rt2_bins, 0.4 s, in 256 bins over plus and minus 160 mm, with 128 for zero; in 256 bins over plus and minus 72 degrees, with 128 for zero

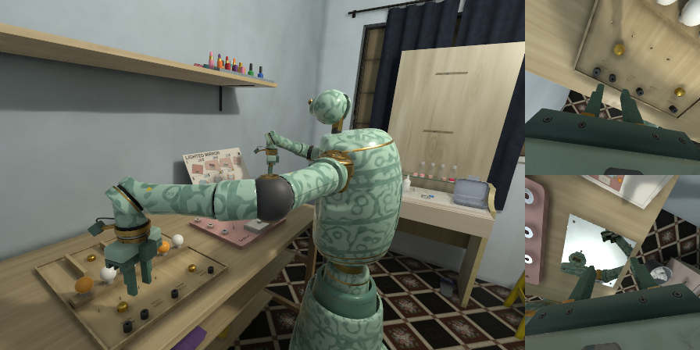R 459 -308 144, 0 -1 -100, 34 -94 1, 61. L 473 611 102, -1 -1 -100, 1 -100 1, 31. Base. Camera 66 972 500, 31 -91 -26, -94 -34 5

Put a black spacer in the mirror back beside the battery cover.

0 128 128 128 128 128 128 114 130 154 120 128 128 127 184 128 128 128
